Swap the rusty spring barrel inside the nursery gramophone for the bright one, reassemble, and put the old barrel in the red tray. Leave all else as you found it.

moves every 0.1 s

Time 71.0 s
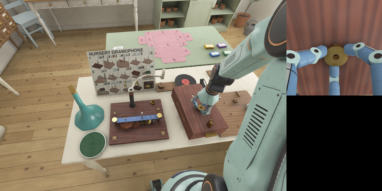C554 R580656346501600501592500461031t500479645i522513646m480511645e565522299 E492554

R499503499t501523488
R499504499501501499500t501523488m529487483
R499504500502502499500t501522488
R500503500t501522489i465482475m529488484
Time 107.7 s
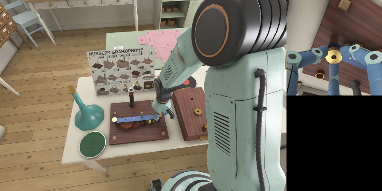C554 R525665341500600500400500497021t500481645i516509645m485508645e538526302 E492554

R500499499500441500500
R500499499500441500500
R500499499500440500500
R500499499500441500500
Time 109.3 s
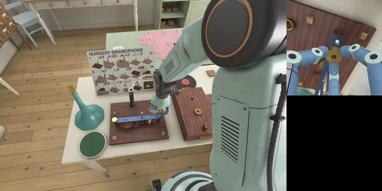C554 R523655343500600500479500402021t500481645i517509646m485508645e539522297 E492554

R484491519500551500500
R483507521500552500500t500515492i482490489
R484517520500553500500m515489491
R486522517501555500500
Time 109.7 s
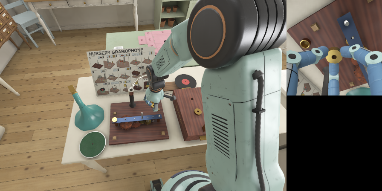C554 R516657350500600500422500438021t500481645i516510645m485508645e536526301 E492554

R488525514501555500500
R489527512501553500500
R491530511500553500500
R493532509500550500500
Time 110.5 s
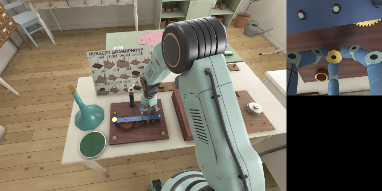C554 R510679357501600500417501556021t500481645i516510645m484507645e528543316 E492554

hold
hold
R500500500
R500502500
R500505500
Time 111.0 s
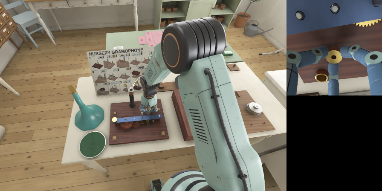C554 R510680358501600500417500556021t500481645i516510645m484507645e528543316 E492554

R500506501
R500505501
R500504500
R500505499
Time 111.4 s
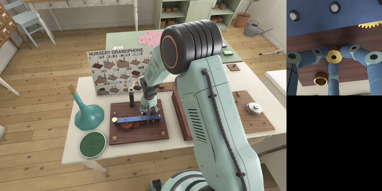C554 R510682358501600500417500556021t500481645i516510645m484507645e528545317 E492554

R500505500
R500500500
hold
hold
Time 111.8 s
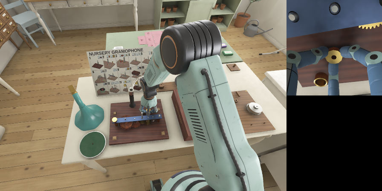C554 R510683358501600500417501556021t500481645i516510645m484507645e527545318 E492554

hold
R500500500
Ri484487490
Rt500513494i487489492m514491492
Rt500506498i494495497m506496497
Rt500499500i500501500m499500500
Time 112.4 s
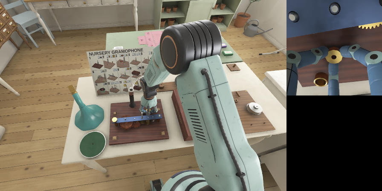C554 R510682358501600500417500556021t500481645i517509645m484508645e527545317 E492554

Rt500497500i502502500m498501500
R500500500t500496500i503502500m497502500
R500489500
R500475500500501500500i502501500m497502500
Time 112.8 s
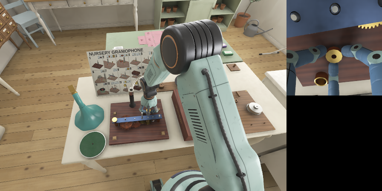C554 R510681357501600500417500556029t500477645i519512646m481509646e528544316 E492554

R499460499500516500500t500499500i503501500m496503500
R497449498500534500500t500498501i503501501m496503501
R492447496500545500500t500498501
R488452494500550500500t500498501i502501501
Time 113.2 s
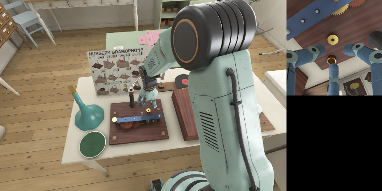C554 R509660357500600500448500586035t500475646i522513646m477512646e531531306 E492554

R483459492500552500500m499501500
R479465491500551500500t500499500
R475473488500549500500m500501500
R472480486500548500500
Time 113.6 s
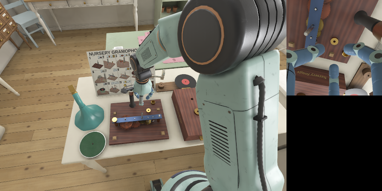C554 R500645352500600500521500598037t500473646i523513647m477513646e531523296 E492554

R470488485500548500500
R468494485500548500500
R468500484500546500500
R467504484500546501500
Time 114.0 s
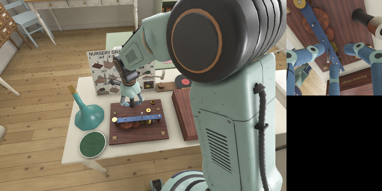C554 R486641345501600500580499560037t500473646i523513647m477514646e526523292 E492554

R467509484501546501500
R467513483501546500500
R466519482500545500500
R466523484500543501500
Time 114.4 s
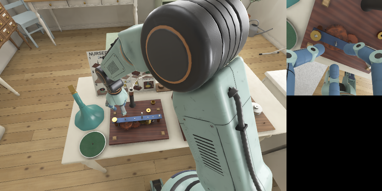C554 R471647338501600500600499495037t500473646i523513647m477514646e517527292 E492554

R474524487500535501500
R482522491500526501500
R491514495501514501500
R498505498500505500500
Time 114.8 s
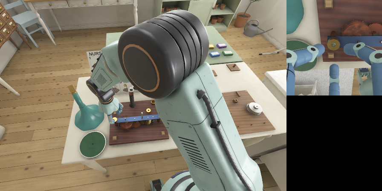C554 R463656333500600500590500457037t500473646i523513647m477514646e510532294 E492554

R500500500500501500500
R500500501
R500501500
R500509500
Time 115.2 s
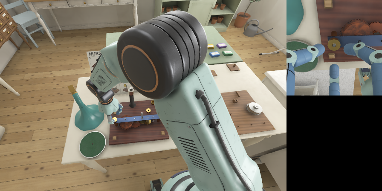C554 R463656333500600500590500456037t500473646i523513647m477514646e509532294 E492554

R500520499
R500525499
R500523500
R500516500
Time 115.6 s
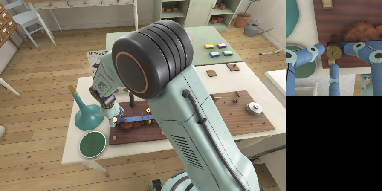C554 R463666333500600500590500456037t500473646i523513647m477514646e506537297 E492554

R500506500
hold
hold
R500500500500499501500t500503500i497498500m503498500
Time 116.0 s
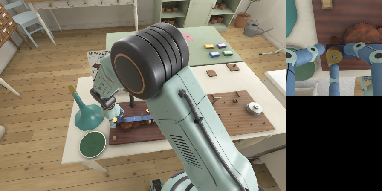C554 R463667333500600500590500456037t500473646i523513647m477514646e505538298 E492554

R500500500500498500500t500504500i496498500m504498500
R500500500500498500500t500504500i495497500m504498500
R500500500500497500500t500504500i495497500m504498500
R500500500500495500500t500504500i496498500m504498500
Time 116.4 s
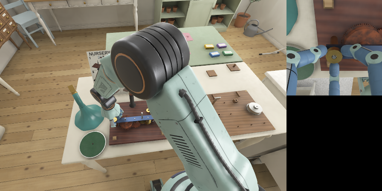C554 R463667333500600500592500461027t500478646i518510647m481511647e506538298 E492554

R500500500500491500500t500501500i499499500m501499500
R500500500500472500500t500505498i492495496m507496497
R500500500500452500500t500509496i487492493m511493494
R499500500500443500500t500508496i490492494m509495495
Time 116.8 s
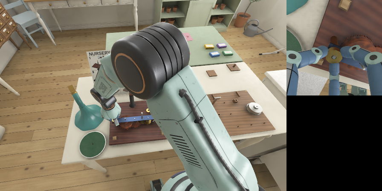C554 R463667333500600501599500510022t500480646i516511646m485509645e505538298 E492554

R499499500500442500500t500509496i489491493m510494495
R499499500499440500500t500510496i487489492m512493494
R499499499499441500500t500511495i485488491m514492492
R499499499500441500500t500513494i483486489m516490491
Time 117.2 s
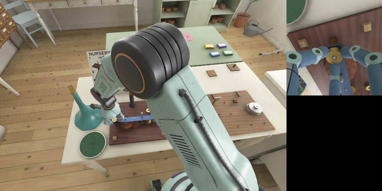C554 R463667333500600500555500584021t500481645i515511646m485510645e505538298 E492554

R500499499500442500500t500514493i482485488m518489489
R500499499500440500500
R499499499500440500500
R499499499500441500500i482484488
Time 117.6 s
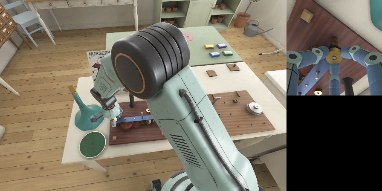C554 R463667334500600501469499595020t500481645i515511646m485509645e506538298 E492554

R500499498500441500500
R500499498500442499500
R500499498500441499500
R500499498499440500500
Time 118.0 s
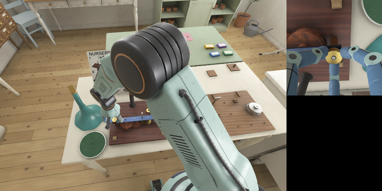C554 R463667333500600501407499537020t500481646i514510646m485509645e506538297 E492554

R501499499499440500500
R501499499500441499500i484484488
R501499499500441499500
R501499499500441500500
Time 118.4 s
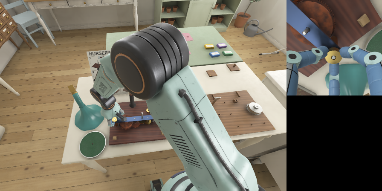C554 R463667334500600500413500451020t500481646i515510646m485509645e506538298 E492554

R501499499500441500500
R501499499500440500500
R501499500500441500500
R501499500500442499500
